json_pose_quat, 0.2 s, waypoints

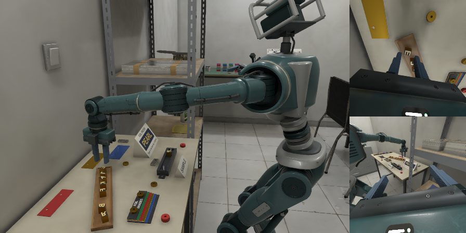R 331 -311 286, 30 95 -7, 93 -28 26, 110. L 533 529 68, 1 -1 -100, -98 -19 -1, 32. Base. Camera -199 1143 534, 52 -79 -31, -84 -55 -1
{"right": {"position": [0.331, -0.311, 0.286], "rotation": [0.328, -0.529, -0.505, -0.598], "gripper": 0.110}, "left": {"position": [0.533, 0.529, 0.068], "rotation": [0.000, 0.770, -0.638, 0.007], "gripper": 0.032}, "base": [0.000, 0.000, 0.000]}

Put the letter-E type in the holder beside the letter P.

{"left": {"position": [0.534, 0.530, 0.051], "rotation": [0.000, 0.770, -0.638, 0.006]}}
